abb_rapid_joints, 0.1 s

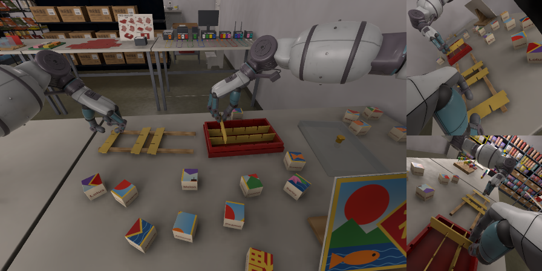R joints -34 119 67 96 133 -55 -56, 753 -267 79, 0 9 -100, 24 97 9, 0, tips 21 48 152, 31 65 153, 5 64 154. L joints 117 32 -71 67 113 -90 -77, 852 133 38, 0 0 -100, 36 93 0, 20, tips 24 -30 133, 25 -86 135, 9 -54 93. Torso joints 251. Base. Camera 267 -28 429, 73 -25 -63, -33 -94 0
T_ROB_R: MoveAbsJ [-34.2,119.3,66.8,96.1,133.1,-54.9,-56.4], vmax, fine, tool0;
T_ROB_R: g_MoveTo 0.0;
T_ROB_R: Set_thumb [21.4,47.7,152.1];
T_ROB_R: Set_index [30.5,64.9,153.2];
T_ROB_R: Set_middle [5.4,64.4,154.1];
T_ROB_L: MoveAbsJ [116.6,32.2,-71.3,66.7,112.5,-89.6,-76.8], vmax, fine, tool0;
T_ROB_L: g_MoveTo 20.2;
T_ROB_L: Set_thumb [24.3,-29.7,133.4];
T_ROB_L: Set_index [25.2,-86.5,135.0];
T_ROB_L: Set_middle [8.8,-54.1,92.8];
Set_torso [250.6];
Set_base [0.0,0.0,0.0];

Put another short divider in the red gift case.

T_ROB_R: MoveAbsJ [-34.4,120.0,66.8,95.6,133.2,-55.5,-57.0], vmax, fine, tool0;
T_ROB_R: Set_thumb [26.3,78.9,137.4];
T_ROB_R: Set_index [28.5,45.5,143.3];
T_ROB_R: Set_middle [7.2,51.4,147.1];
T_ROB_L: MoveAbsJ [116.2,32.4,-71.3,67.2,112.4,-89.3,-76.8], vmax, fine, tool0;
T_ROB_L: g_MoveTo 20.6;
T_ROB_L: Set_thumb [24.4,-29.1,133.5];
T_ROB_L: Set_index [24.9,-86.6,135.0];
T_ROB_L: Set_middle [8.8,-54.1,92.9];
Set_base [0.1,0.0,0.0];
